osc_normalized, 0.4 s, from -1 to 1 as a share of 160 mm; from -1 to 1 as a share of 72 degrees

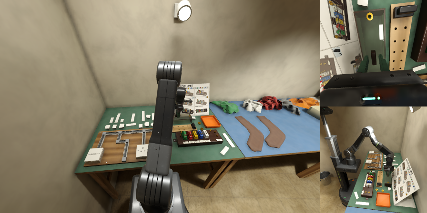R 605 -210 76, 0 0 -100, -100 -2 0, 30. Base. Camera -81 -7 704, 79 -6 -61, -7 -100 0

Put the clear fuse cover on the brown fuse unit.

[0.000, -0.004, -0.037, 0.001, 0.002, 0.001, 0.46, 0.000, 0.000, 0.000]
